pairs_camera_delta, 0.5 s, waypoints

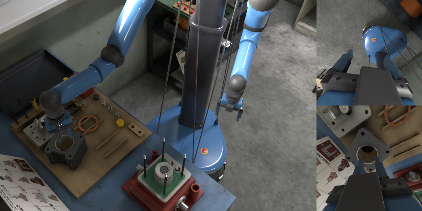R -383 126 1318, -1 64 76, 88 -35 31, 34. L 340 45 1590, -2 63 78, -94 -29 21, 94. Base. Camera 2040, 2 -63 -78

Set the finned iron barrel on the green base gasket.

R: position x=-7 y=+10 z=+17 rotation rx=+1.1 ry=+0.9 rz=+0.9 | L: position x=+0 y=+0 z=+0 rotation rx=+0.0 ry=+0.0 rz=+0.0 | base forward=+0 left=+0 turn_left=+0.0
